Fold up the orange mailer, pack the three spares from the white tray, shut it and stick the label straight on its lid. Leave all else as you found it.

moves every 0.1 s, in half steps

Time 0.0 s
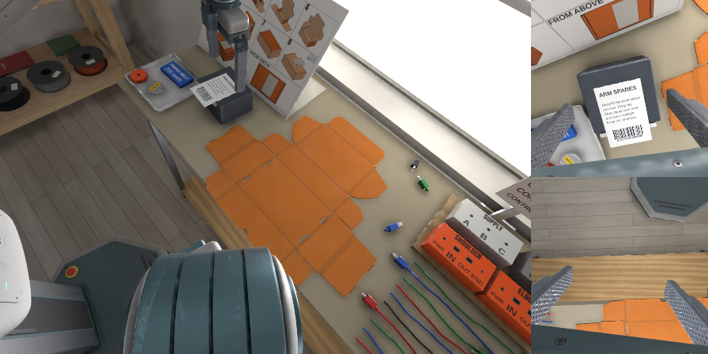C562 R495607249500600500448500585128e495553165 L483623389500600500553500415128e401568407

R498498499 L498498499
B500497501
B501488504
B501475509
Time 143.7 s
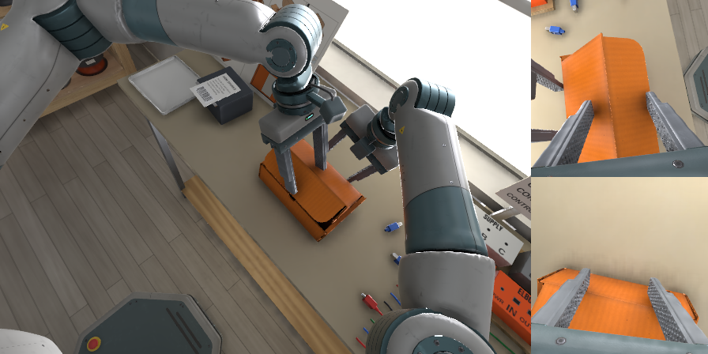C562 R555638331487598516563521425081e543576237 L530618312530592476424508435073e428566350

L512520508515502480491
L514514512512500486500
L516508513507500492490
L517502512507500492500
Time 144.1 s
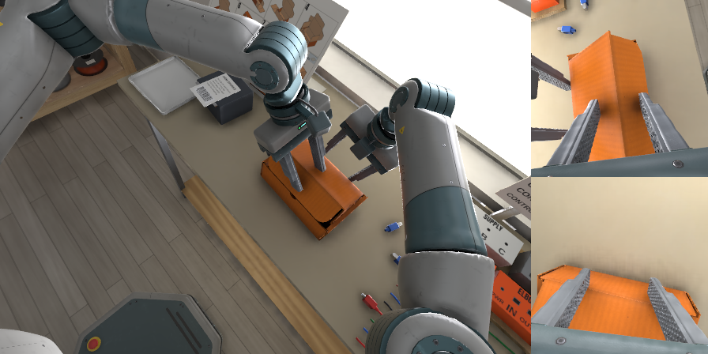C562 R555638331487598516563521425081e543576237 L532621314538591483425519437055e425566351

L515500509508500491495
L511500507510500487500
L507502505510500487497
L500508500508500491500
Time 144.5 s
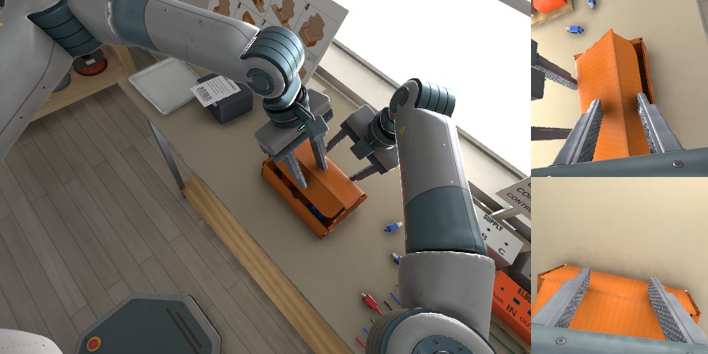C562 R555638332487598516563521425081e543576237 L534621315543589487426527438048e424567352

L496514495
L492518493
L491520492
L491522492497500502500
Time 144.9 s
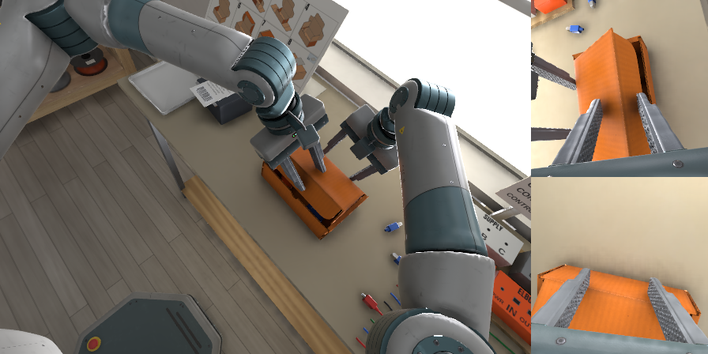C562 R555638332487598516563521425081e543576237 L533623314545588489427530439049e423567353

L491522492495500507503
L491520492492500509500
L493518491492500512508e515508496
L490516487490500513500
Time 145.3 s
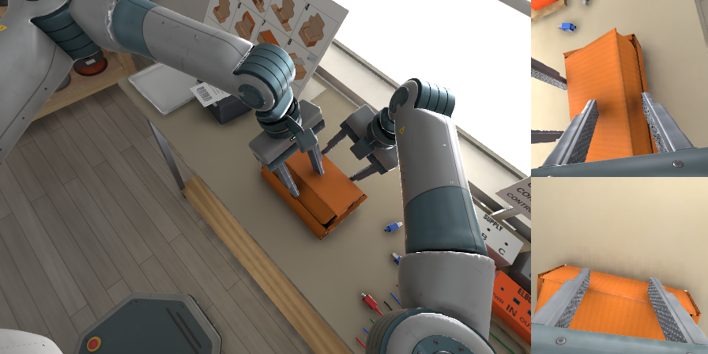C562 R555638332487598516563521425081e543576237 L532627313542590486426525438060e423569353

L487514487488500514506
L486518486483500521500
L487520487480500526500
L491522489480500526500
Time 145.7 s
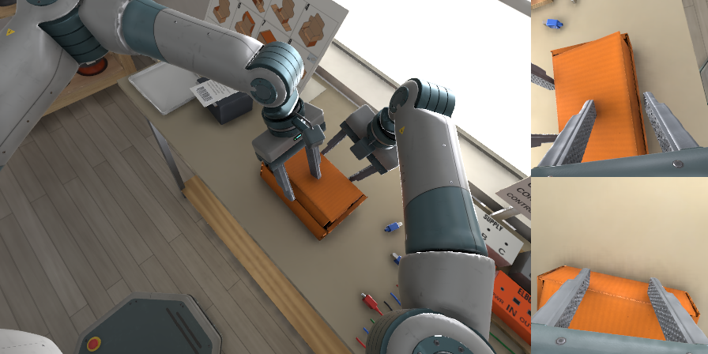C562 R555638331487598516563521425081e543576237 L530629312533592479424512436067e426571352

L493522491483500521500
L495522494
L496520495495500507500
L496514495
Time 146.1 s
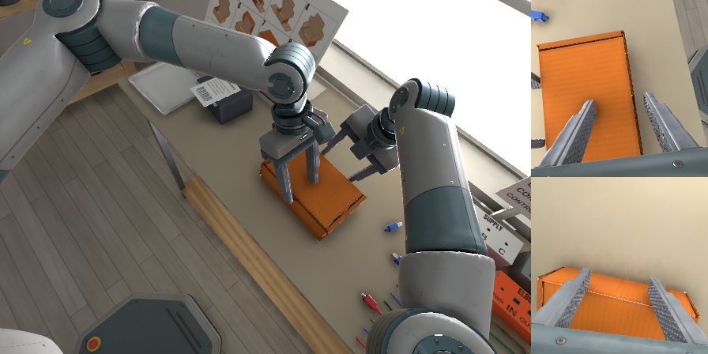C562 R555638331487598516563521425081e543576237 L529633311525593472423501436067e430574351

hold
hold
hold
R500498500 L492460499497500500500e496484498
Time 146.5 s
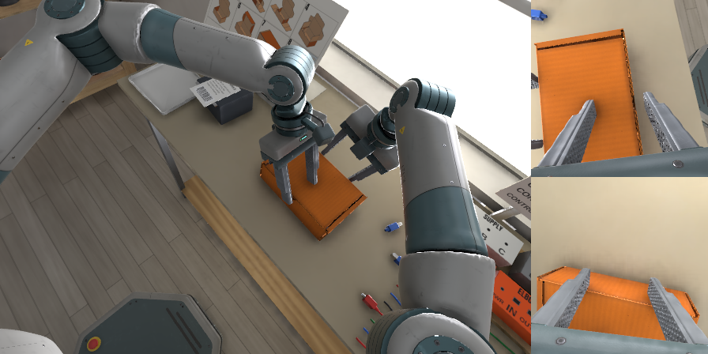C562 R555638331487598516563521425081e543576237 L529633311525593472423501436067e430574351

R503498500 L481420508495500497492e477470503
R504498502 L451410529492498486500e427480527
R504498502 L421434548487498477493e376512550
L397464564482498468500e338544563
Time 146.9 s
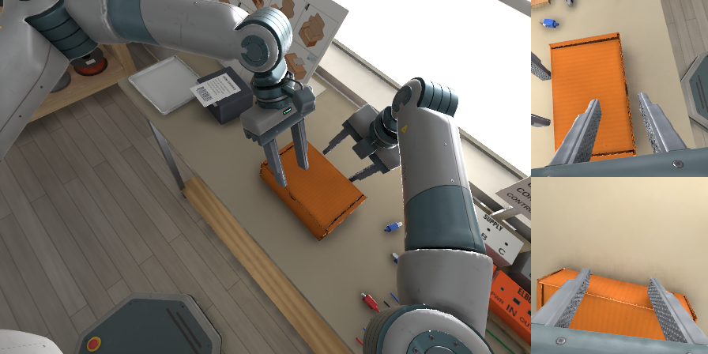C562 R556638332487598516563521425081e542576238 L521621317533589468424504435052e419571355

L389480573478498466493e323562557
L388486574478498466500
R499498496 L388488571480498465494
L387488570480498465500
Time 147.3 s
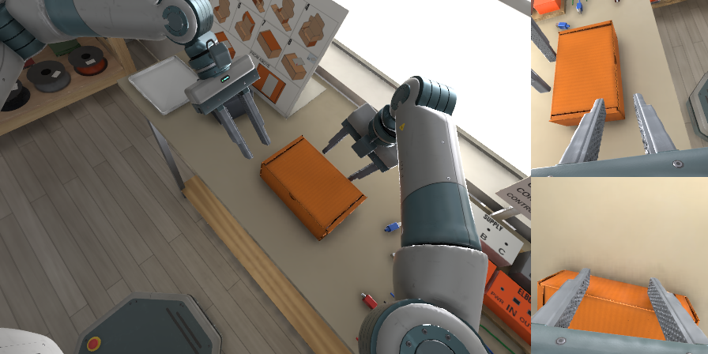C562 R556638333487598516563521425081e542576239 L502619329551575458427512433039e388582363

L388488571480498465493e332568498
L388488571481498467500
L388488571481498467494
L390488570480498465500
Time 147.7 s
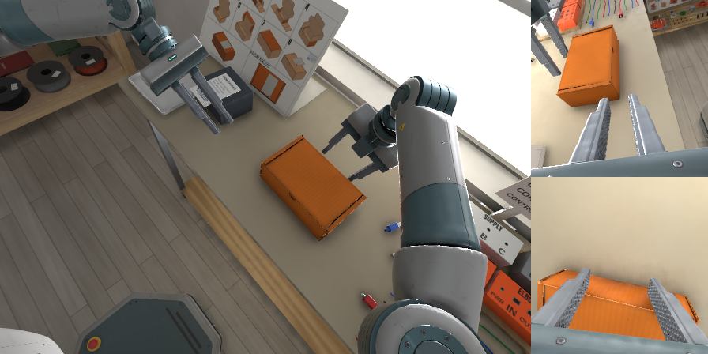C562 R556638333487598516563521425081e542577239 L483617342565559452431519430026e360593362

L395488568481498467500
L425492547487498477500
L460494524
L488496504498500497500
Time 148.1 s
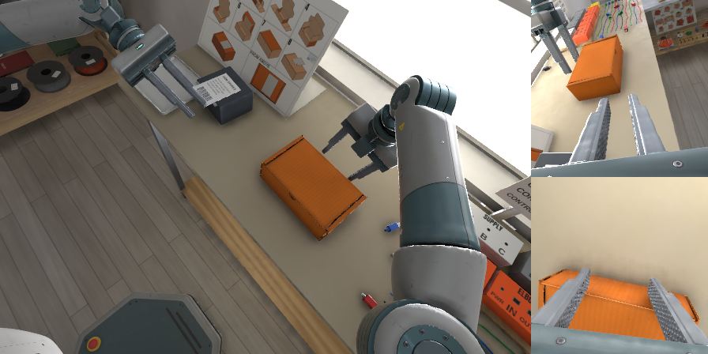C562 R556638333487598516563521425081e542577239 L471616350572546449435522428026e343598357

hold
hold
hold
hold
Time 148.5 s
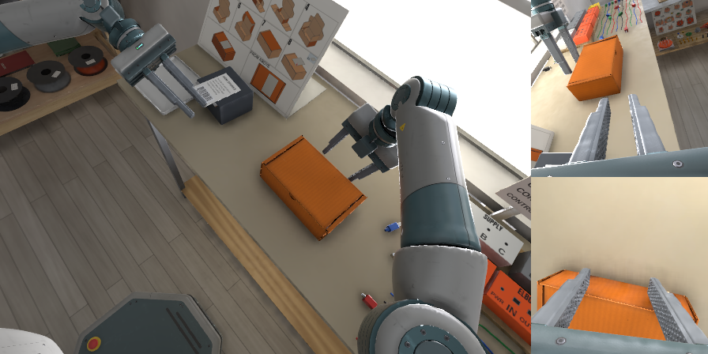C562 R556638333487598516563521425081e542577239 L471616350572546448435522428026e343599357

L502498496
R501498494 L505498496
R499498493
hold
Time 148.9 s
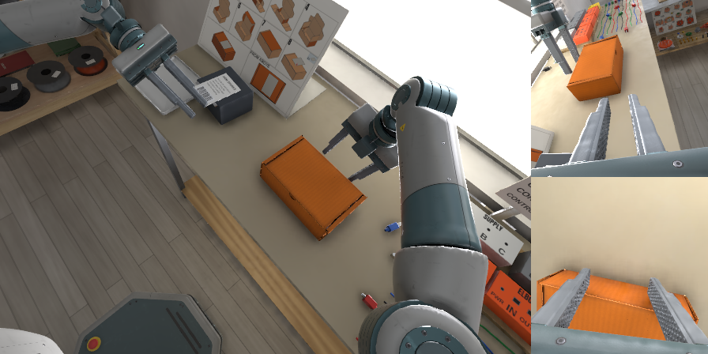C562 R556638332487598516563521425081e542577239 L472616350572546448434522428026e343599357

hold
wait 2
L500498497
L503500500500498500500
L509504508500494500500e508494504
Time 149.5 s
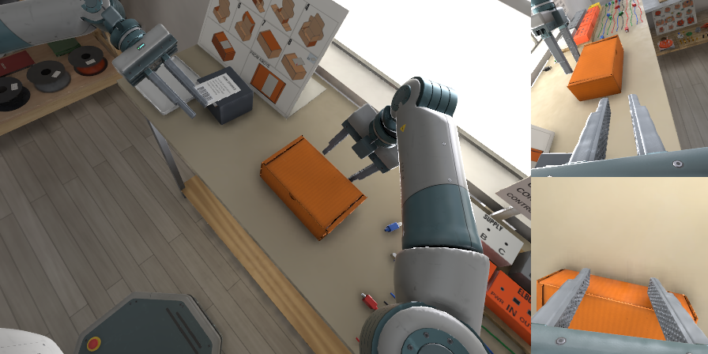C562 R556638332487598516563521425081e542576239 L472616350573546449435522427026e343599357

L516508518503490500500
L522510528504484499500
L530514538506478501500
L536516548507474499500
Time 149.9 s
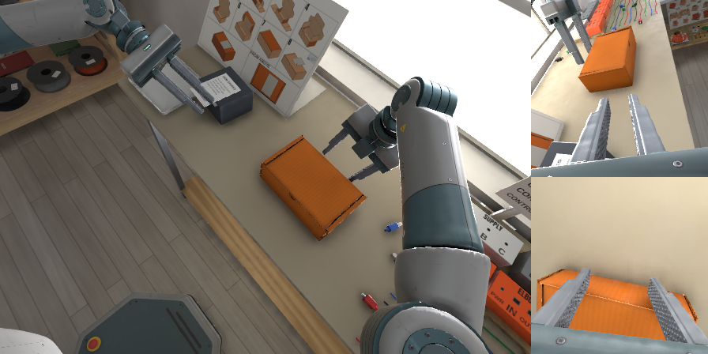C562 R556638332487598516563521425081e542576238 L476618356577547457442523422026e344598357

L542516559508470497500
L545514569509466493500
L547510578511462491500
L549504584513460487500
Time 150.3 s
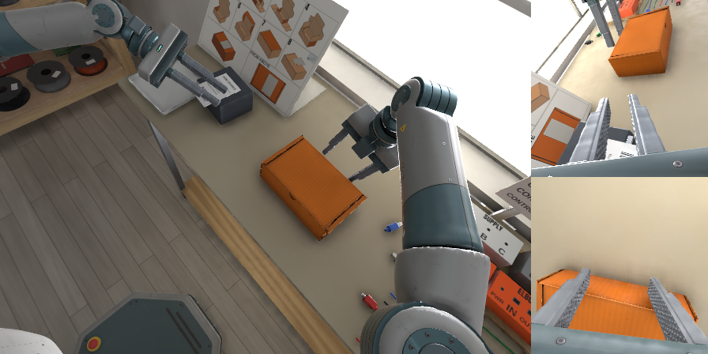C562 R556638332487598516563521425081e542576238 L484621368585546475459529414026e345599358

L547496588513458484500
L547486591514458479500
L543474593517460474500
L539460594521462468500
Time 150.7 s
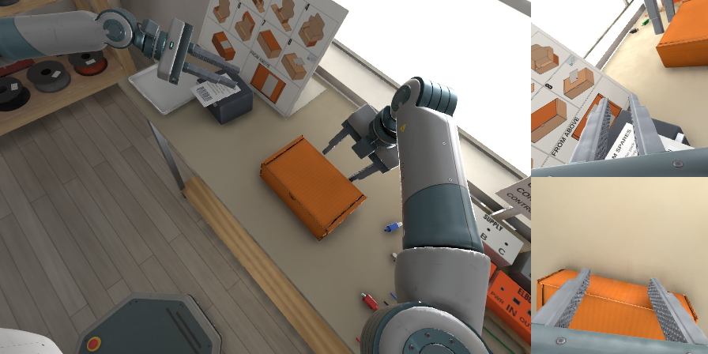C562 R556638332487598516563521425081e542576238 L491619384593536499484540410026e347600358

L529446594524464463500
L519432592528468458500
L506420585534474455500e508500504
L494410576538480455500e504498502
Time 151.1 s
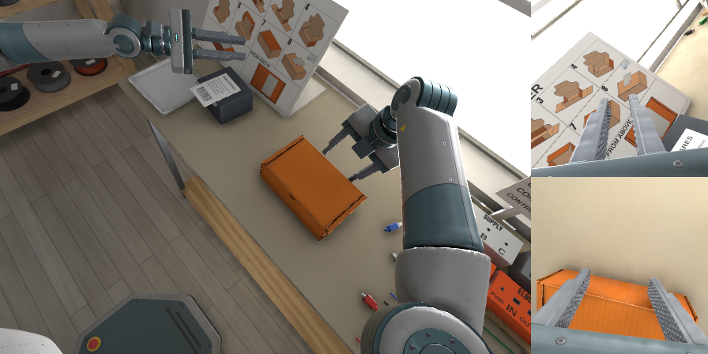C562 R556638332487598516563521425081e542576238 L495609399597512519510555417026e348600359

L481404563545484457500e503494500
L469406550549490459500
L459410532554498462500
L453420512556504468500
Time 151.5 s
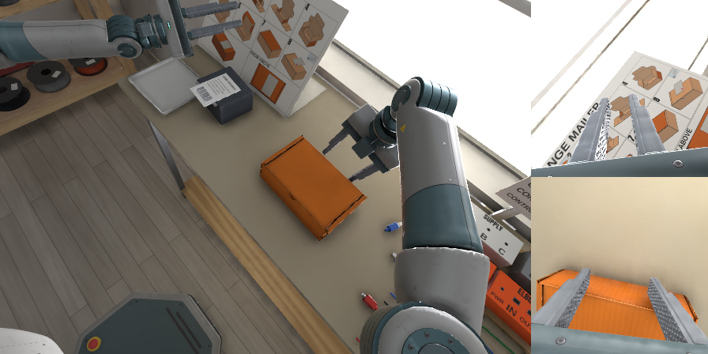C562 R556638332487598516563521425081e542576238 L490593408596482524529571436026e347599358

L451436493558510474500
L451454477558514480500
L452474462558520487500
L452494449555524492500
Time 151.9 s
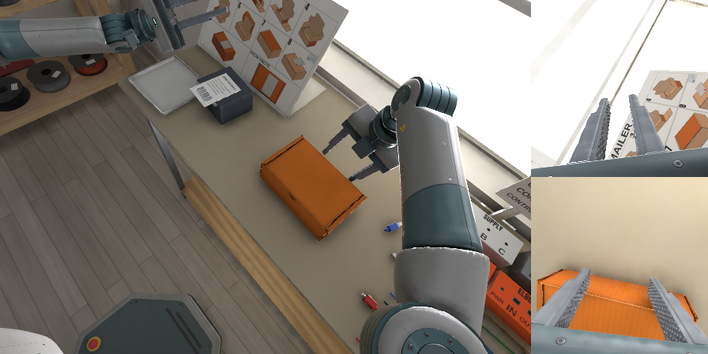C562 R556638332487598516563521425081e542576238 L481586405594466507533586460026e345598358

L451514442550528499500e493508495
L452532436547530504500
L451548435543532509500
L449560436540534514500
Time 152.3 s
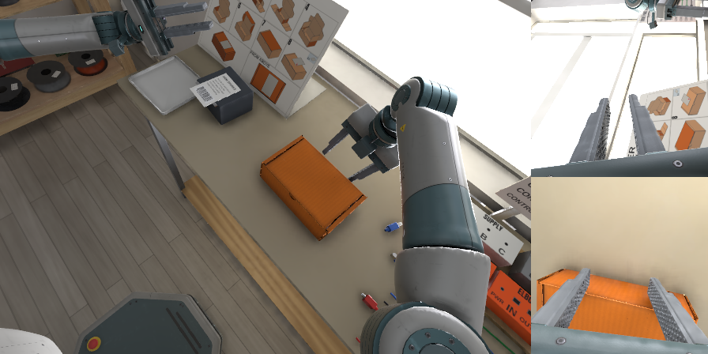C562 R556638332487598516563521425081e542576238 L473592395594470482526594480026e342599356

L447570440535534518500
L446576445530532522500
L446578451526530523500
L445576457523528523500
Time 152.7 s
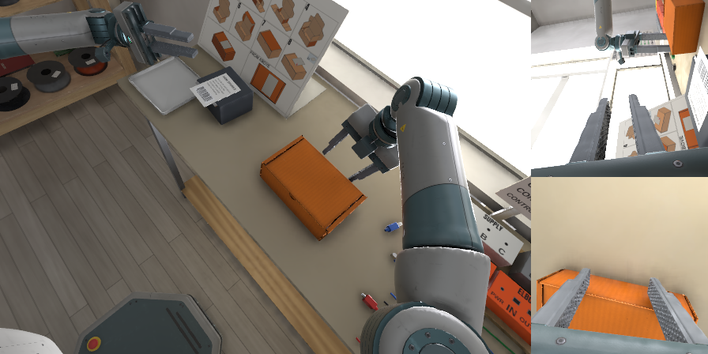C562 R556638332487598516563521425081e542576238 L464605386591486461512599493026e340599356

L446572464519526523500
L450566469516524523500
L454558475513520520500
L460548478509516518500
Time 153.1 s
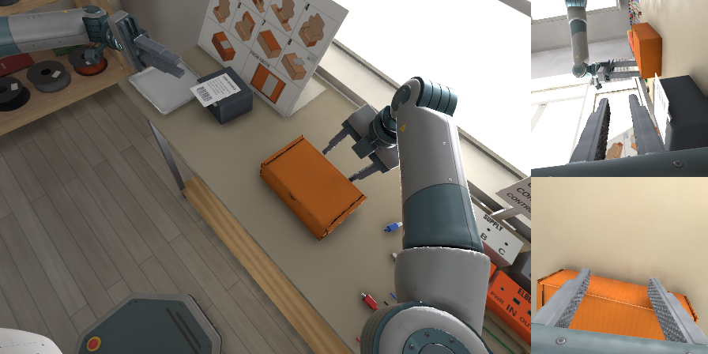C562 R556638332487598516563521425081e542576238 L455617382586501449499600501026e339599355

L466538483507512515500
L474526487506510511500
L485516491503506508500
hold
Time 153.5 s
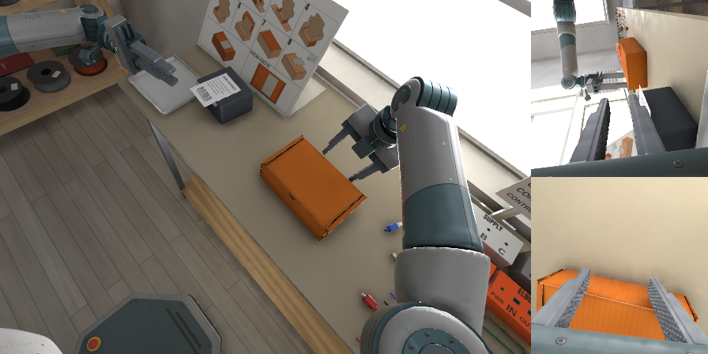C562 R556638332487598516563521425081e542576238 L451621380583508445493600504026e339598355

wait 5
L500496497
hold
hold
L507516502
L513534510502500499500
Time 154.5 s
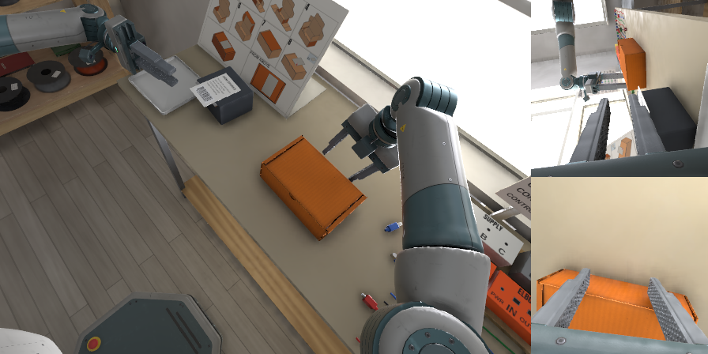C562 R556638332487598516563521425081e542576238 L452622380583509445493600504026e339599355

L520550515
L522552515
L515538509
hold
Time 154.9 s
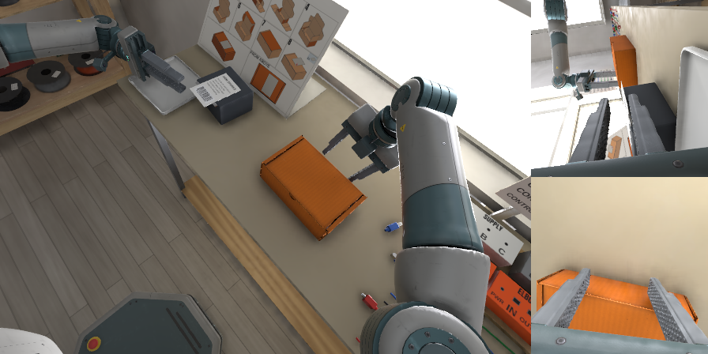C562 R556638332487598516563521425081e542576238 L455631383583508444493600505026e345602358

R499496496 L502502499
hold
hold
hold
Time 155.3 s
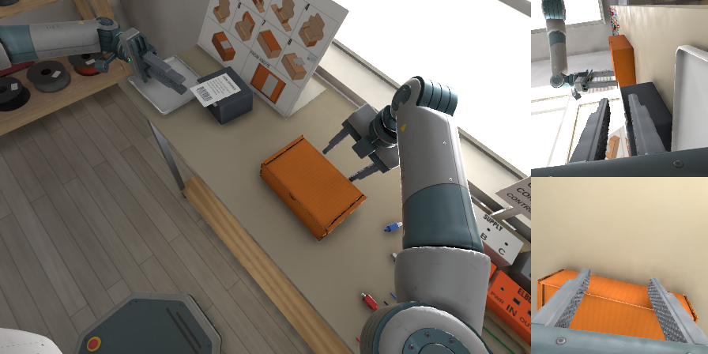C562 R556638332487598516563521425081e542576238 L455631383583508445493600505026e346602358

L514500489
L528500480
L537502473
L542502472501500502497
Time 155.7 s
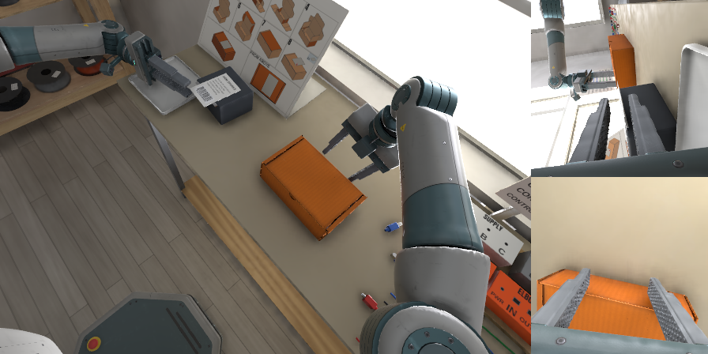C562 R556638332487598516563521425081e542576239 L460632381583508445493600505026e347602358

L542504472
L539502472
L527502479500500500489
hold
